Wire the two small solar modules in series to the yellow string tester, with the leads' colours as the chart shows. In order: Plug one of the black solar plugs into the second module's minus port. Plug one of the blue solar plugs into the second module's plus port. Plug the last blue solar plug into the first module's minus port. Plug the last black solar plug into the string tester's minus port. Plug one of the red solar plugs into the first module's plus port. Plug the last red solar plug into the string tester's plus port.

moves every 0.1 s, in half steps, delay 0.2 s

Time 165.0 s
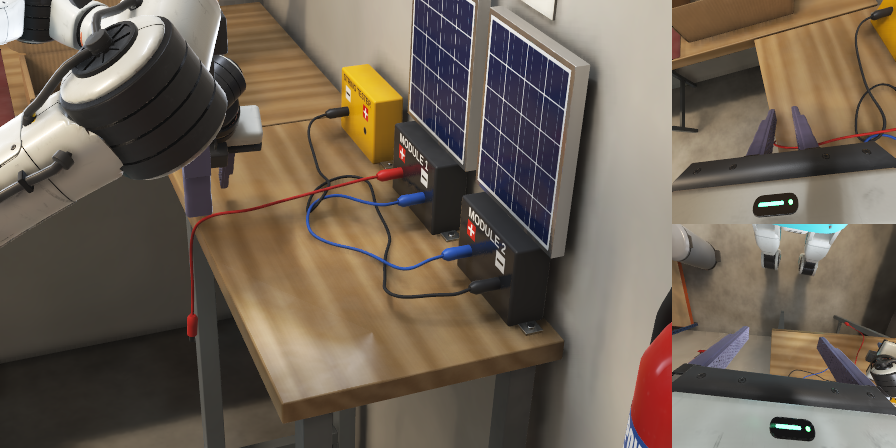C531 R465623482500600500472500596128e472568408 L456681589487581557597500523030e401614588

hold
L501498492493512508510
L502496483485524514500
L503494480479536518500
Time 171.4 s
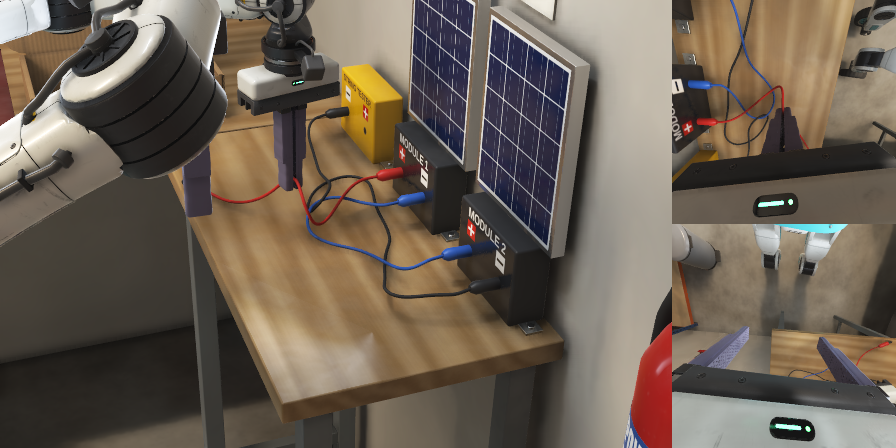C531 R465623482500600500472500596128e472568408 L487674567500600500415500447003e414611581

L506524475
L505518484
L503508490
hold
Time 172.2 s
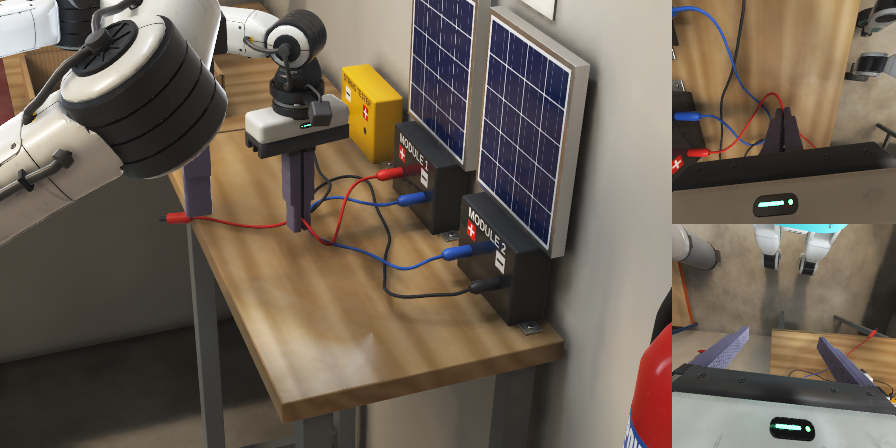C531 R465622482500600500472500596128e472568408 L489682559500600500414500449003e417613579

hold
hold
L504484505500504500500
L506466511503508500500
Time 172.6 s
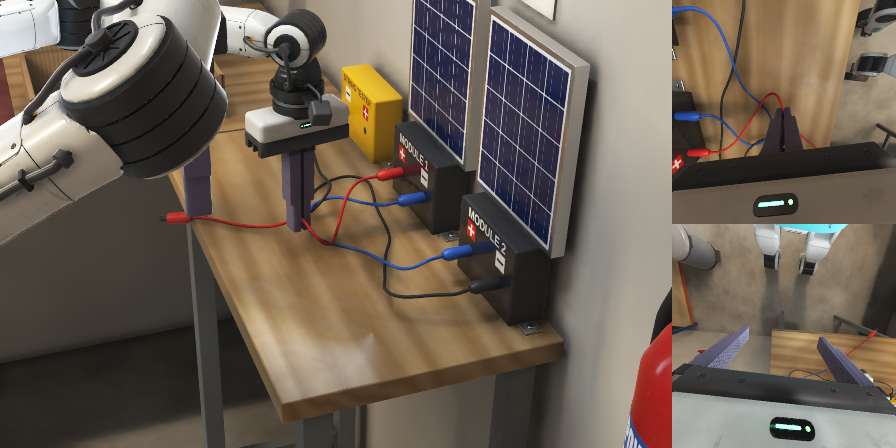C531 R465623482500600500472500596128e472568408 L489682559500600500414500449003e417613579

L510446517507514500500
L513434520513518500500
L514428525516522501500
L509428528517526502500
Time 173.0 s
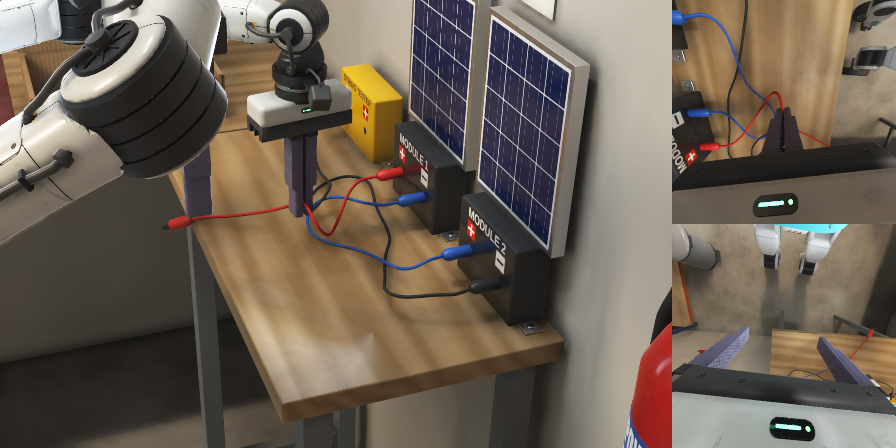C531 R465623482500600500472500596128e472568408 L490675562500600503411501455003e418610578

L502430533517526502500
L498432537517526502500
L493434540516528505500
L491436544516526505500
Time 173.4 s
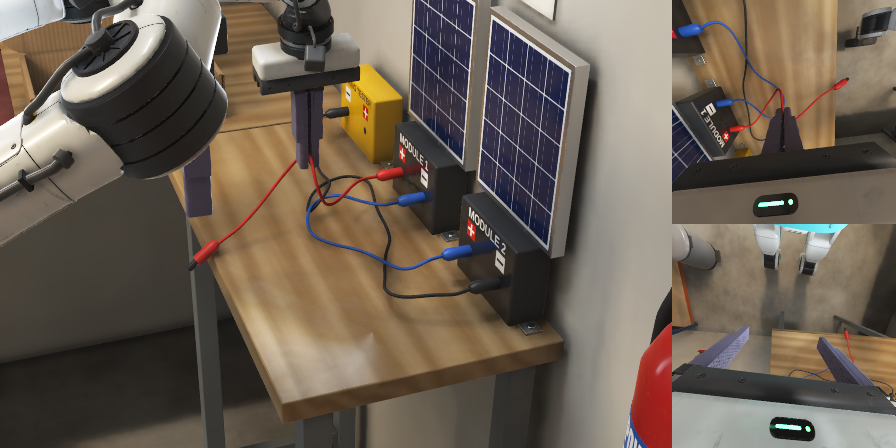C531 R465623482500600500472500596128e472568408 L492658569500599516404504474003e420601577

L488438547516524505500
L483442548516522505500
L486452541512518506500e484470505
L488462531508512504500e487468502
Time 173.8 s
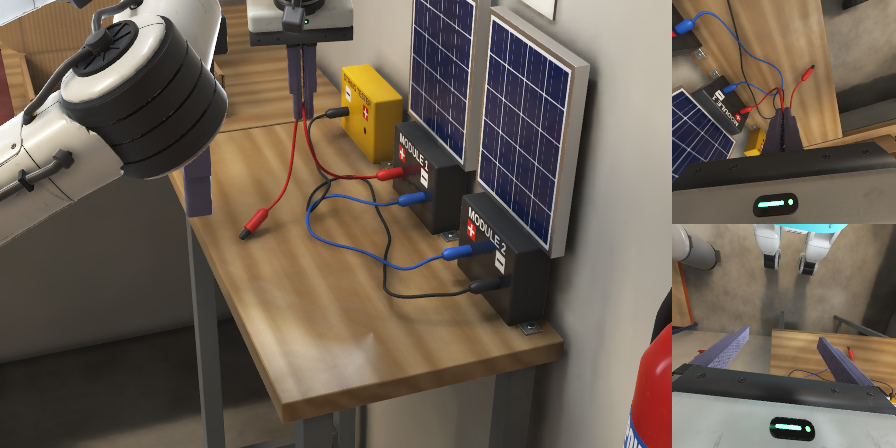C531 R465623482500600500472500596128e472568408 L490644578501596528400503494003e417594578

L492472523505508504500e490474500
L494480515504504502500e494482499
L496488508503502500500e496490501
Le498498501
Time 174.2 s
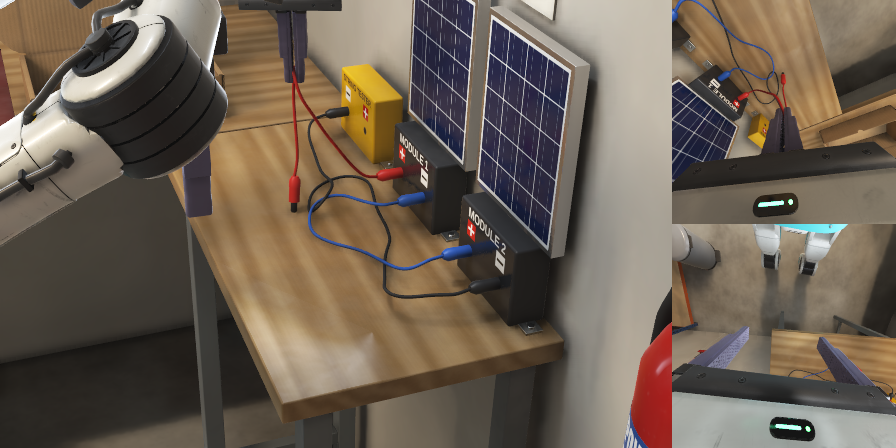C531 R465623482500600500472500596128e472568408 L487636585501594533400500503003e415589578

hold
hold
hold
L500500500
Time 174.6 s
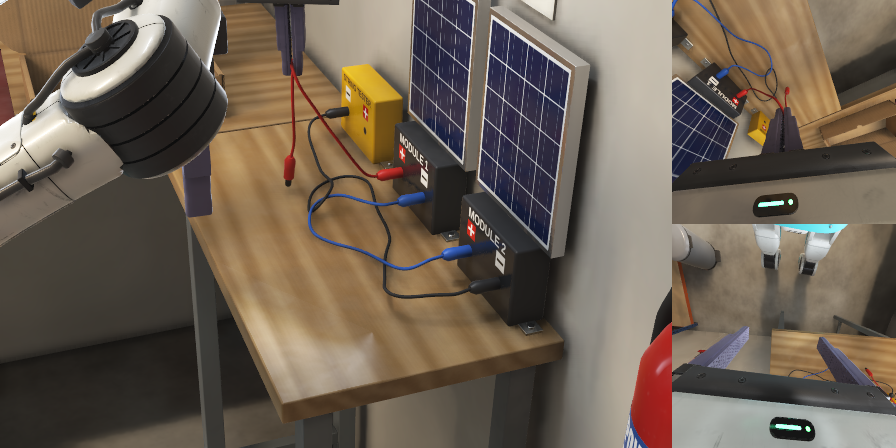C531 R465623482500600500472500596128e472568408 L487635585501594534400500503003e415588578

hold
hold
hold
hold
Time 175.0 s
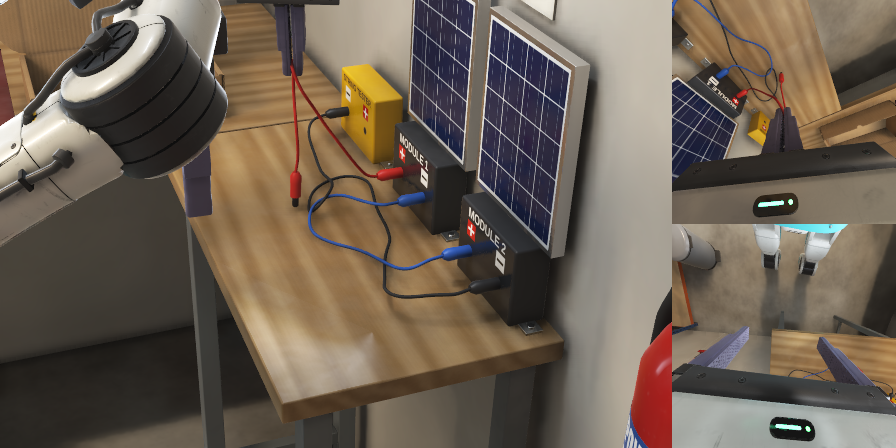C531 R465623482500600500472500596128e472568408 L487635585501594534400500503003e415588578

hold
hold
hold
hold
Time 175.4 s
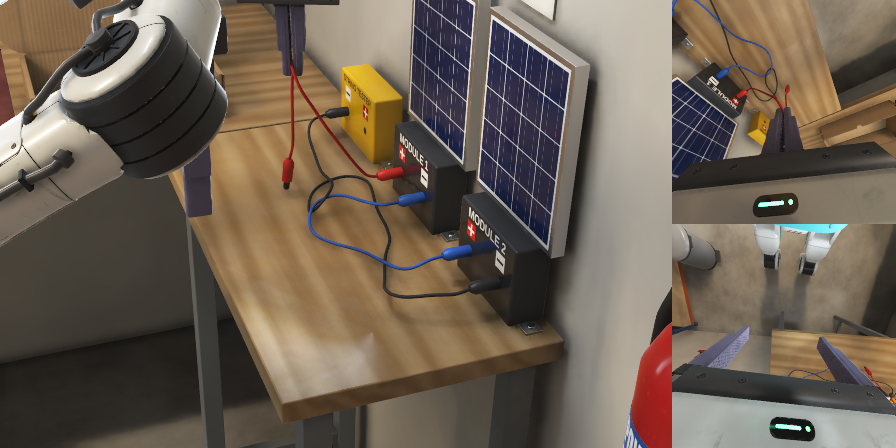C531 R465623482500600500472500596128e472568408 L487635585501594534400500503003e415588578

hold
hold
hold
hold
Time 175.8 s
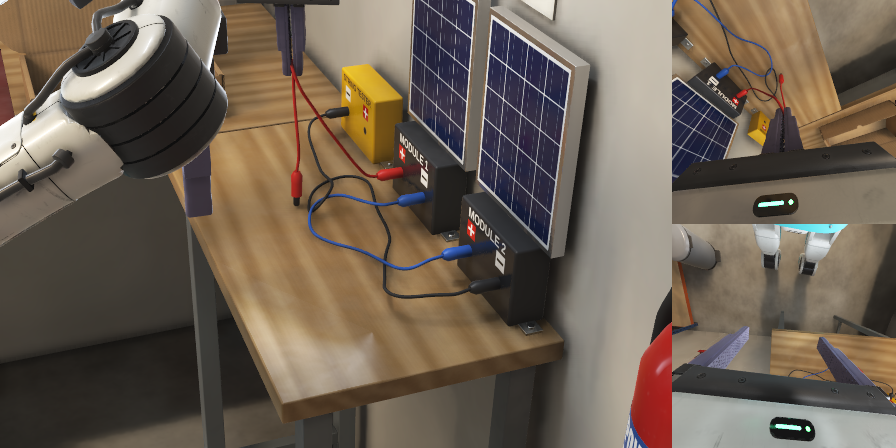C531 R465623482500600500472500596128e472568408 L487635585501594534400500503003e415588578

hold
hold
hold
hold
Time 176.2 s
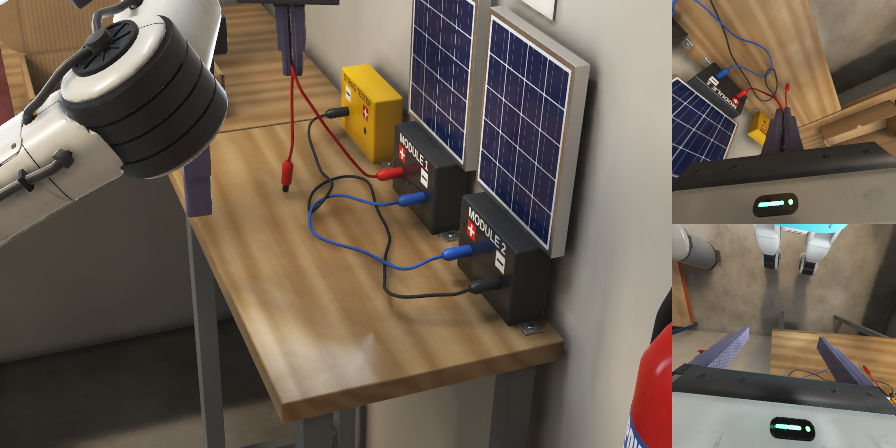C531 R465623482500600500472500596128e472568408 L487635585501594534400500503003e415588578

hold
hold
hold
hold
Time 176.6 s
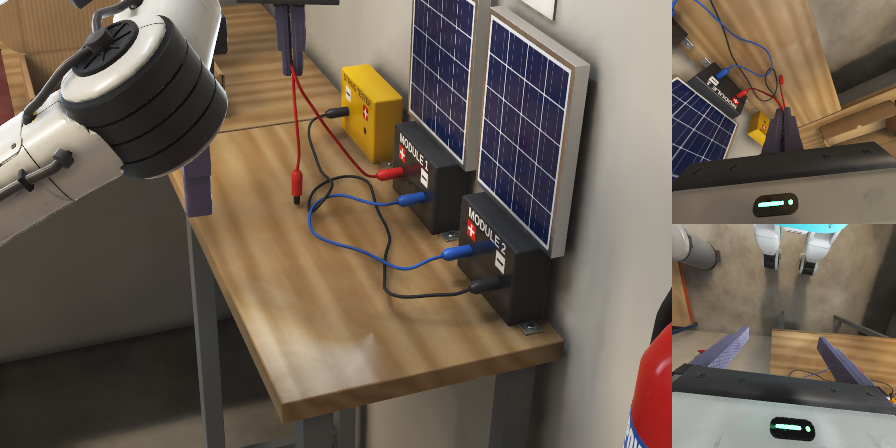C531 R465623482500600500472500596128e472568408 L487635585501594534400500503003e415588578

hold
hold
hold
hold
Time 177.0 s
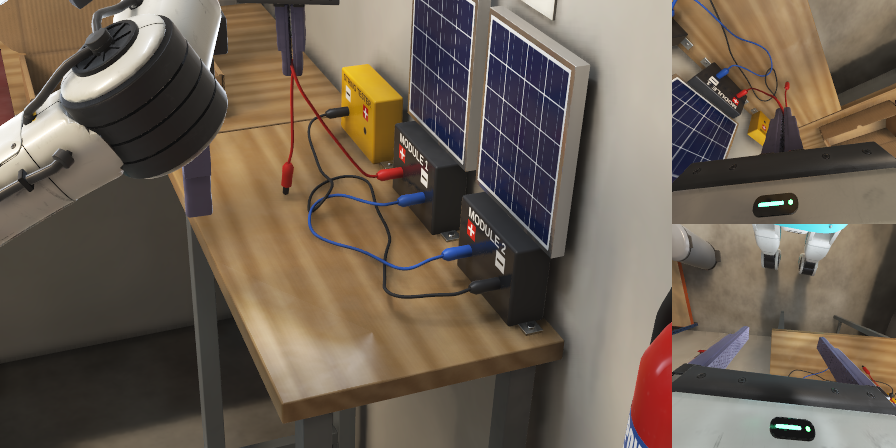C531 R465623482500600500472500596128e472568408 L487635585501594534400500503003e415588578

hold
hold
hold
hold
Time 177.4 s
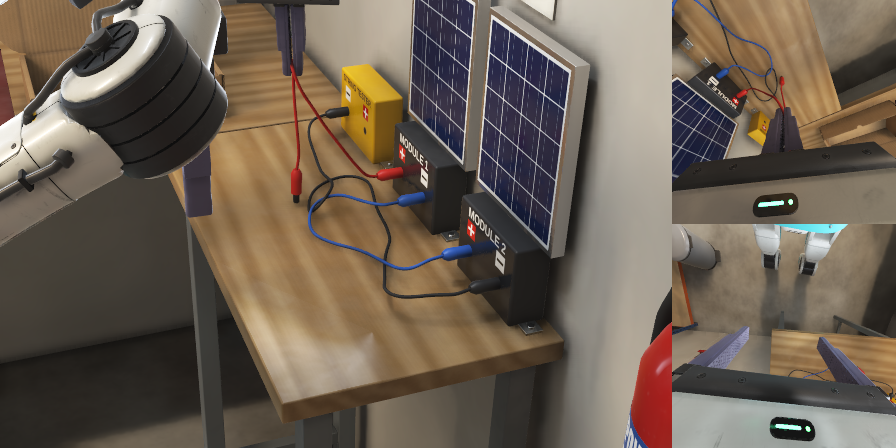C531 R465623482500600500472500596128e472568408 L487635585501594534400500503003e415588578

hold
hold
hold
hold
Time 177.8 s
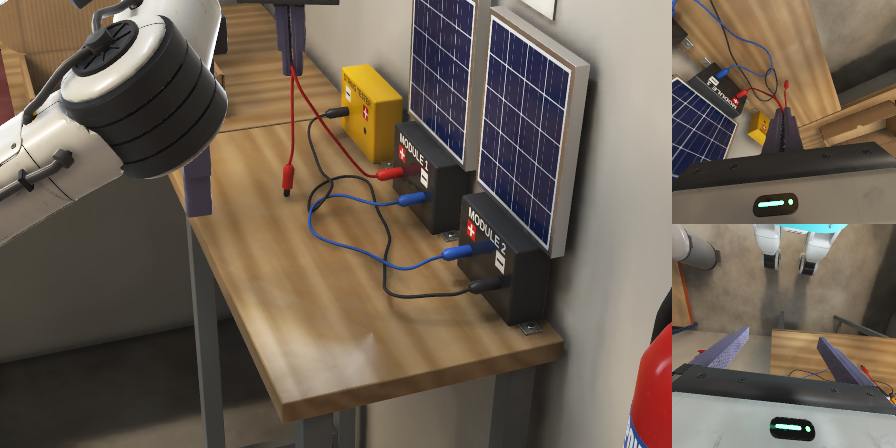C531 R465623482500600500472500596128e472568408 L487635585501594534400500503003e415588578

hold
hold
hold
hold
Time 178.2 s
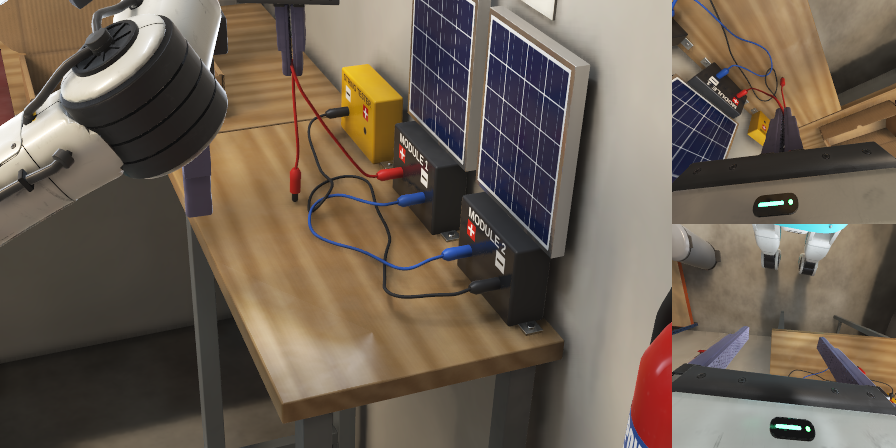C531 R465623482500600500472500596128e472568408 L487635585501594534400500503003e415588578

hold
hold
hold
hold
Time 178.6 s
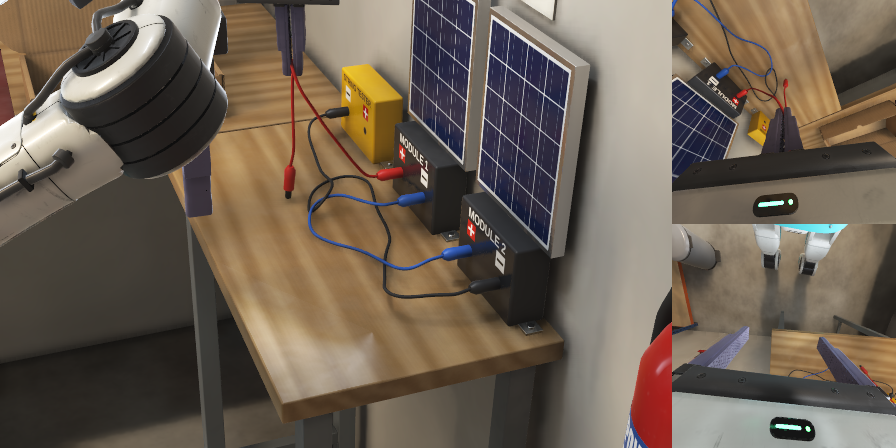C531 R465623482500600500472500596128e472568408 L487635585501594534400500503003e415588578

hold
hold
hold
hold
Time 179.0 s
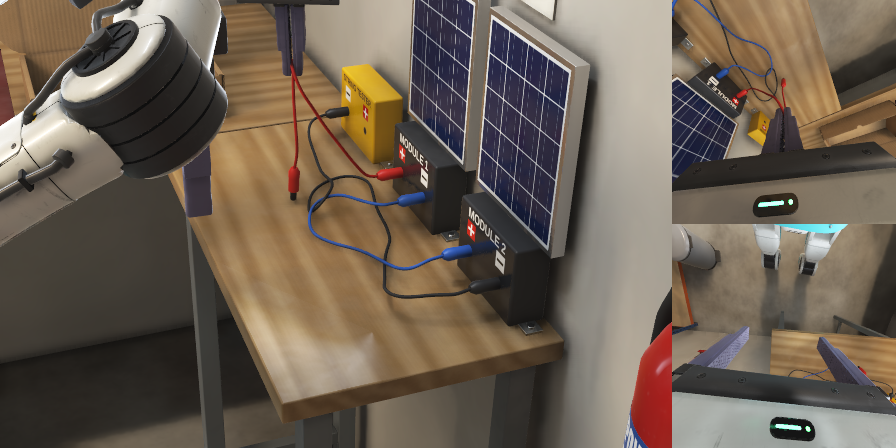C531 R465623482500600500472500596128e472568408 L487635585501594534400500503003e415588578

hold
hold
hold
hold
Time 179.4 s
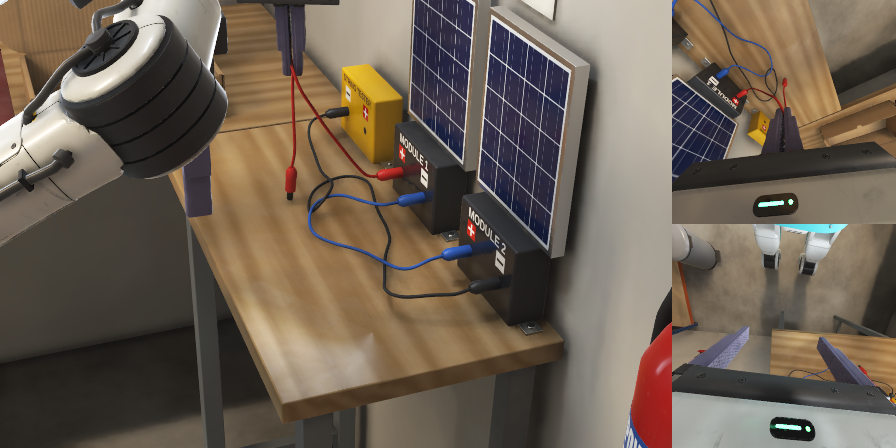C531 R465623482500600500472500596128e472568408 L487635585501594534400500503003e415588578

hold
hold
hold
hold
